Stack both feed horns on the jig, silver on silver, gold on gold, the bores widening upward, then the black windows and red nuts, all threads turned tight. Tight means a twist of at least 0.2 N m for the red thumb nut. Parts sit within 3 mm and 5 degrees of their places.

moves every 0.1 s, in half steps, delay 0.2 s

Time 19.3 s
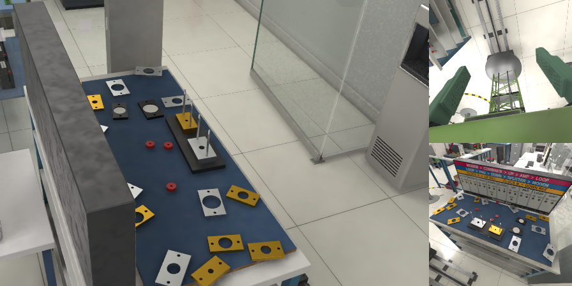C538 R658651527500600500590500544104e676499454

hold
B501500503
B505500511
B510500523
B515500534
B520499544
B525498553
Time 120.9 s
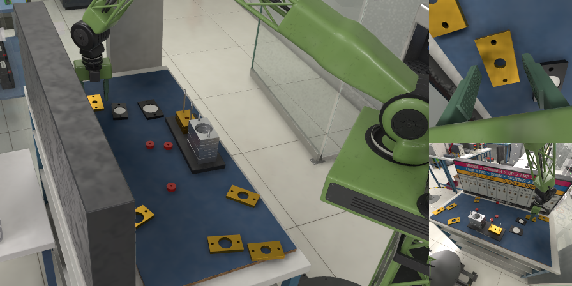C538 R417741595500600500594500534063e486590564

hold
R500500500500500500460
R500500500500500500460
R500500500500500500460
R500500500500500500460
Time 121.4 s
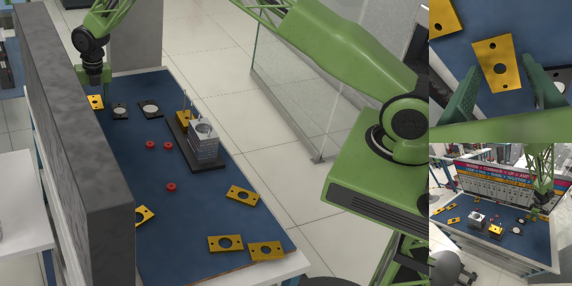C538 R417744595500600500594500534060e485592564

R500500500500500500490
R500500500500500500490
R500500500500500500490
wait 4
R500474500
R500444500
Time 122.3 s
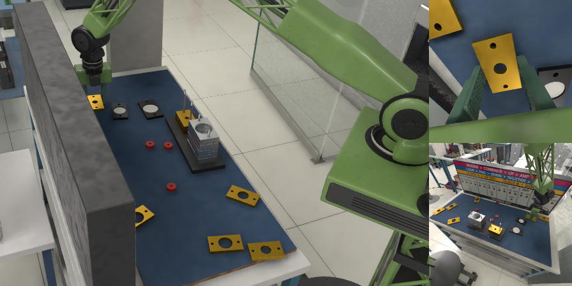C538 R417744595500600499594500534048e485593564

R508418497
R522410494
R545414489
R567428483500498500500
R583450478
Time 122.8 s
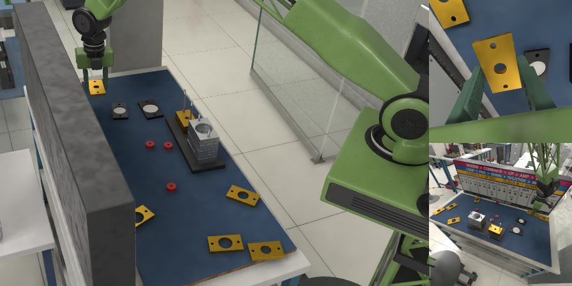C538 R420726594500600500594500534048e490580562

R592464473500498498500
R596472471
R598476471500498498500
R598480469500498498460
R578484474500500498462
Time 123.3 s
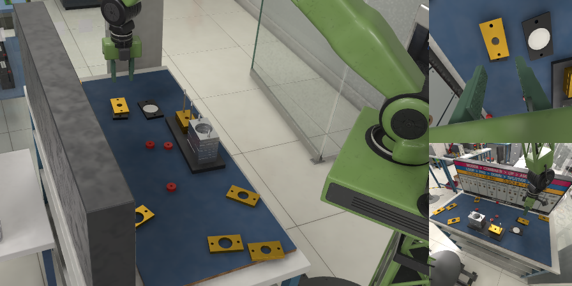C538 R444715587499600500594500535038e503559559

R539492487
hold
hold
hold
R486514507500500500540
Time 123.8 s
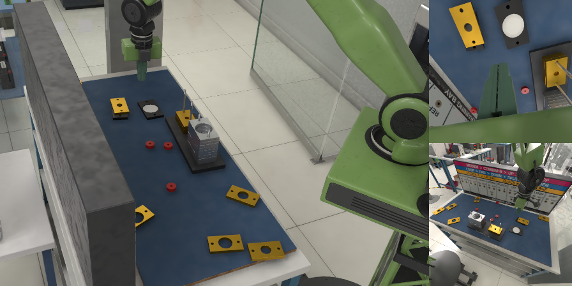C538 R457712583500600500593500536000e510549557

R469530514500500500540
R453548520500500500540
R446556524500500500540
R440560527500502500534
R442560526
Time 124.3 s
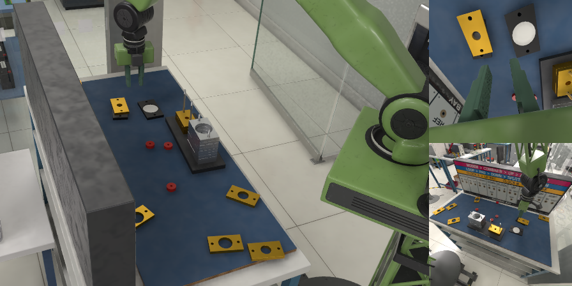C538 R449719586500600500593500536036e505556559

R453548520500502502500
R469534512500502502500
R484518507
hold
hold
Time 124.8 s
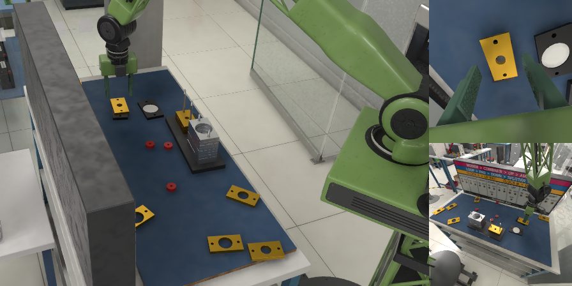C538 R437732592500600500594500534062e496572563

hold
R503518492
R507534485500500502500
R505536490
R504528496
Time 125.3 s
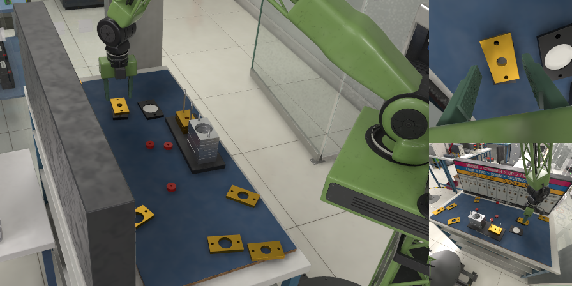C538 R437735591500600500594500534062e495574564

R500522500
R498518500
R500510500
hold
hold
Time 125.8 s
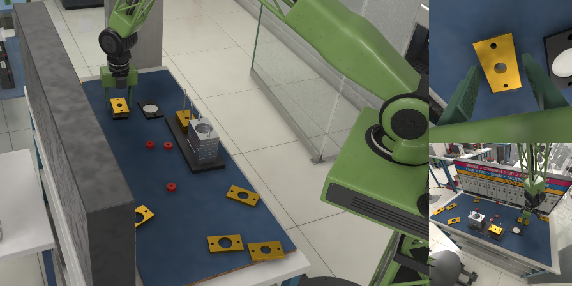C538 R438742590499600500594501534062e492579564

R500500500500500500460
R500500500500500500460
R500500500500500500460
R500500500500500500460
R500500500500500500490
R500500500500500500490
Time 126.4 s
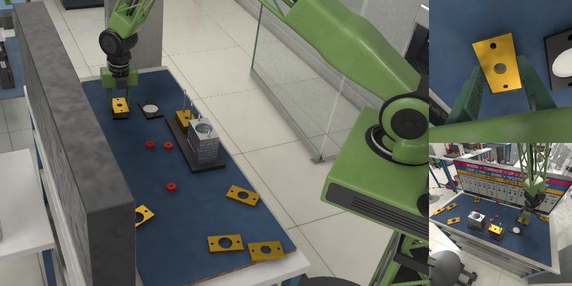C538 R438742590499600500594501534048e492579564

R500500500500500500490
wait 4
R500474500
R502446500
R512418497
R524408494
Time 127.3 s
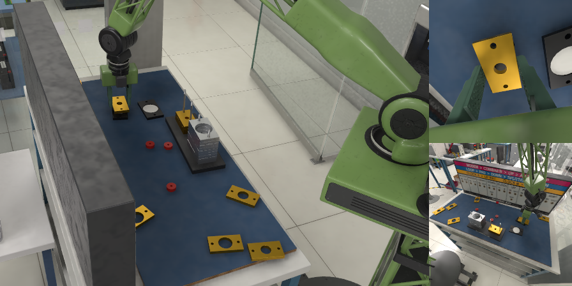C538 R438738590499600500594501534048e493577564

R547414486
R569430481500498500500
R582450476
R590462471500498498500
R594470467
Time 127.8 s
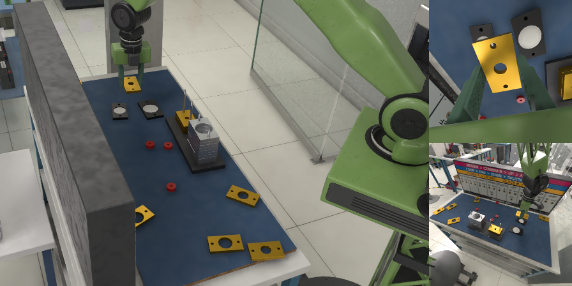C538 R450717586498600500594501535048e505557560

R593472463500498498500
R593476463
R593478463
R593480463498498498500
R590482463
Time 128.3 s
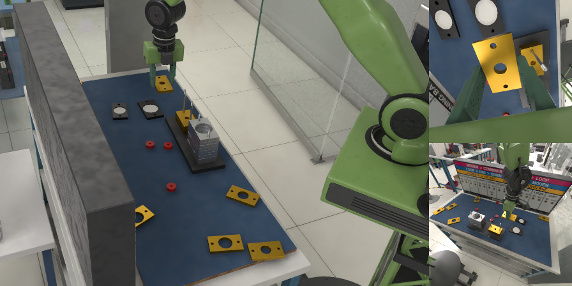C538 R475709577499600501593501536048e517542555

R568500473
R543516483
R519516493
hold
hold
